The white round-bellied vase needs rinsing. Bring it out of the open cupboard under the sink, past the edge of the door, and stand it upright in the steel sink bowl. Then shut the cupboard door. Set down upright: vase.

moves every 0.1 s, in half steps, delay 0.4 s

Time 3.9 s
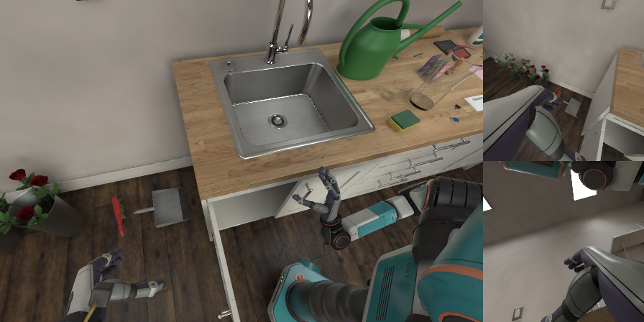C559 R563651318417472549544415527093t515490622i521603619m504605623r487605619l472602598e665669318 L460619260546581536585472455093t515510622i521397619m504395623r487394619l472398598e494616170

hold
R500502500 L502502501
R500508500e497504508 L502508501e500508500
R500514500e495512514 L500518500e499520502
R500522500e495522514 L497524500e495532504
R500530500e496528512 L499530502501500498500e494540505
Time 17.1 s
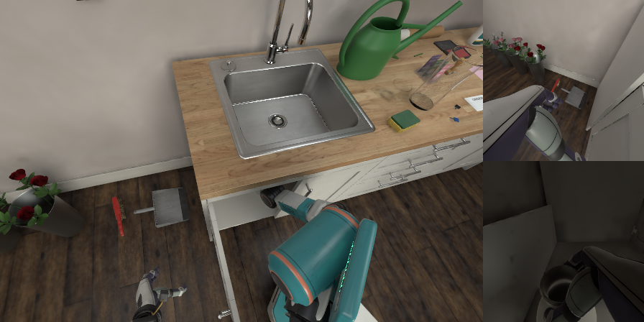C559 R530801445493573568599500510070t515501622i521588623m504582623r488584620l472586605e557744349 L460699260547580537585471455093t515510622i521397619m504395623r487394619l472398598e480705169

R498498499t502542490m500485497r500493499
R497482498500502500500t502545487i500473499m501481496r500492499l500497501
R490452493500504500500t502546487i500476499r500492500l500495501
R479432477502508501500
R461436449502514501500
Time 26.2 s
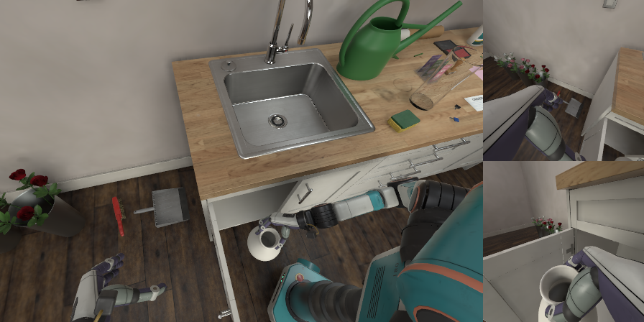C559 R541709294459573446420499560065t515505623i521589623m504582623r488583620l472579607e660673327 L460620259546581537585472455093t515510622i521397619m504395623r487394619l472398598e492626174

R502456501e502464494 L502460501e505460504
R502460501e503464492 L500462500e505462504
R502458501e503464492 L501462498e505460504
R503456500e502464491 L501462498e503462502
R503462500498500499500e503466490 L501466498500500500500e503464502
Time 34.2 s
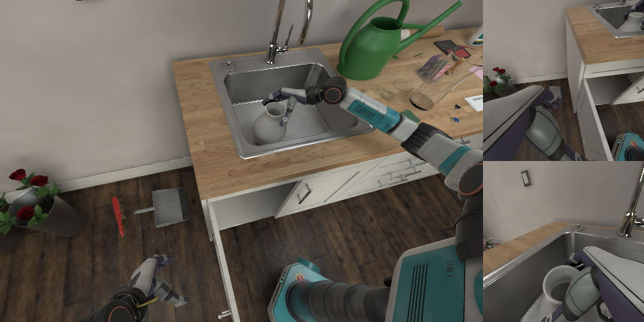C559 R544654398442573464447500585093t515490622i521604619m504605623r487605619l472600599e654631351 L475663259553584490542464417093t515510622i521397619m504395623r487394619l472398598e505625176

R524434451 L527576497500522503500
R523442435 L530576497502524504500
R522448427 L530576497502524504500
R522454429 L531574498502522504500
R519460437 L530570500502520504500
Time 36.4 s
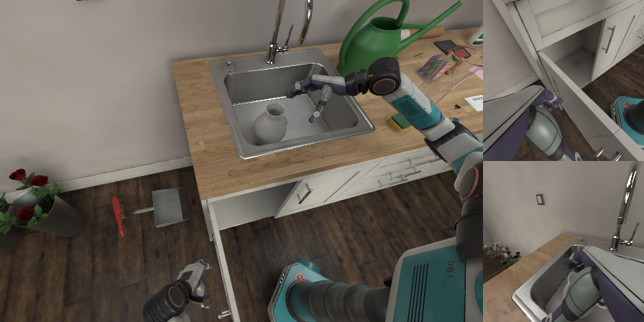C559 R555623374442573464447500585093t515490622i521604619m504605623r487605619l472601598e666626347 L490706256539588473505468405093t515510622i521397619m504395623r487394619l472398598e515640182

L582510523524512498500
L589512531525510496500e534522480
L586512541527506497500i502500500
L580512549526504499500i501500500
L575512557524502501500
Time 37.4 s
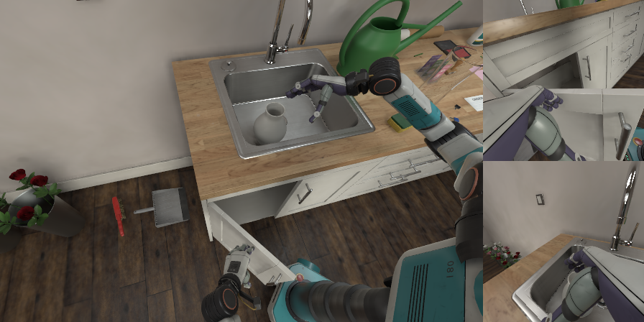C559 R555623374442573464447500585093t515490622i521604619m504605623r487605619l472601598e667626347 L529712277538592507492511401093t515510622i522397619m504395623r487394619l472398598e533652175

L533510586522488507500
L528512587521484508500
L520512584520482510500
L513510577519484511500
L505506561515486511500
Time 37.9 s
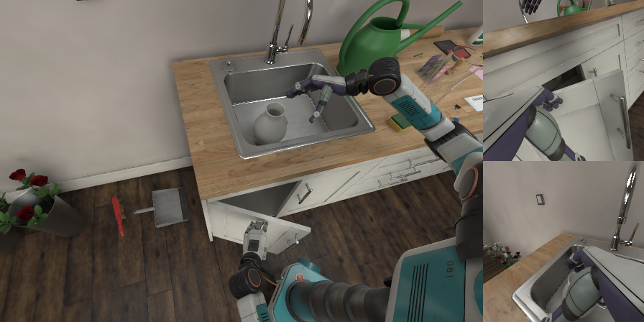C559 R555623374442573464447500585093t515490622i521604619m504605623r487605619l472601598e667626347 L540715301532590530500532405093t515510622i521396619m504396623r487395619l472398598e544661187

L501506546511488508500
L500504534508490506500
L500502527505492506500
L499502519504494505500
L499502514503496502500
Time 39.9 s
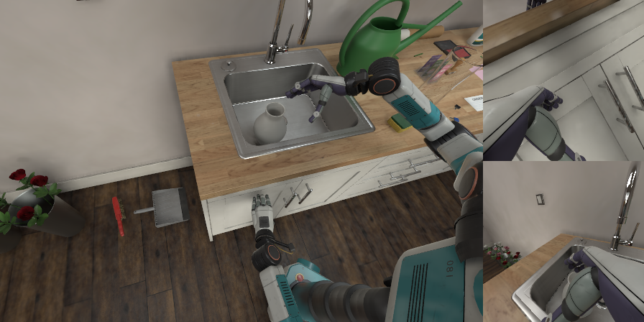C559 R555623374442573464447500585093t515490622i521604619m504605623r487605619l472601598e667626347 L543717318514586549511548413093t515510622i521396619m504395623r487392618l472398598e557666198

L516488445
L510492463
L506496482
hold
hold
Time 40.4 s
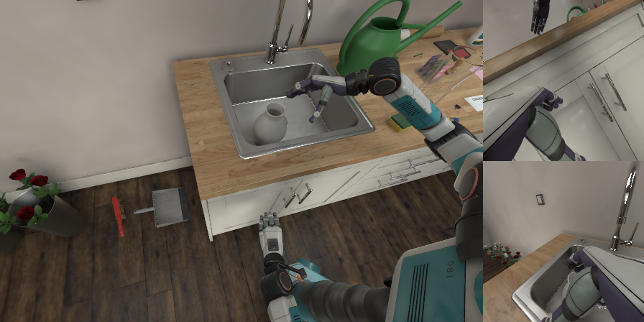C559 R555623374442573464447500585093t515490622i521604619m504605623r487605619l472601598e667626347 L549713298515586549511548413093t515510622i521396619m504395623r488394619l472398598e561664179

hold
L500500500
hold
hold
hold
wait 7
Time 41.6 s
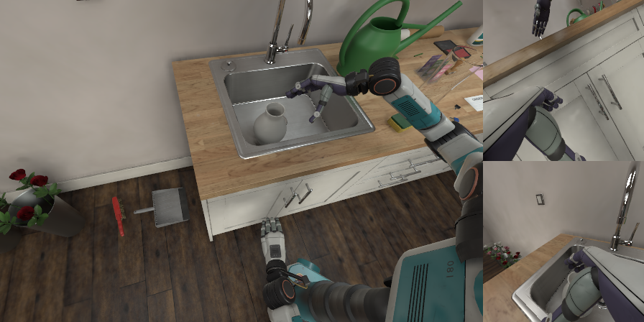C559 R555623374442573464447500585093t515490622i521604619m504605623r487605619l472601598e667626347 L549713297515586549511548413093t515510622i521396619m504395623r488394619l472398598e561663176

R501498498
R500500500
hold
hold
hold
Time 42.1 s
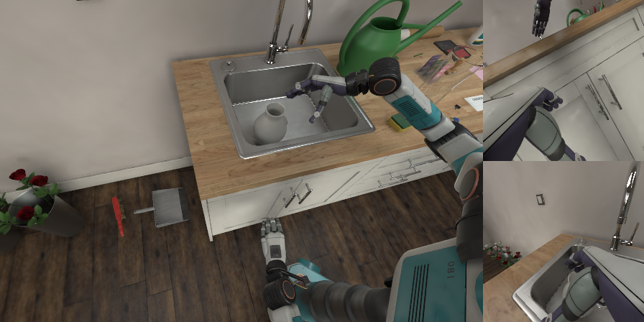C559 R555623374442573464447500585093t515490622i521604619m504605623r487605619l472601598e666626347 L549713297515586549511548413093t515510622i521396619m504395623r488394619l472398598e561663176

hold
hold
hold
hold
hold
hold
hold
hold
hold
hold
hold
hold
hold
hold
hold
hold
hold
hold
R501498498 L501498498
hold
R497500500 L498500499
R498498499
hold
hold
hold
hold
hold
hold
hold
hold
hold
hold
hold
hold
hold
hold
hold
hold
hold
L503498500
R502500501500500500500
R502500501
hold
L500500500
hold
hold
hold
hold
hold
hold
hold
hold
hold
hold
hold
hold
hold
hold
hold
hold
hold
R501498498
hold
R498500499
R497500498
hold
hold
hold
hold
hold
hold
hold
hold
hold
hold
hold
hold
hold
hold
hold
hold
R504498501
hold
R502500501
hold
hold
hold
hold
hold
hold
hold
hold
hold
hold
hold
hold
hold
hold
hold
hold
hold
hold
hold
R501498498
hold
R496500499
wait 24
R503500500
done
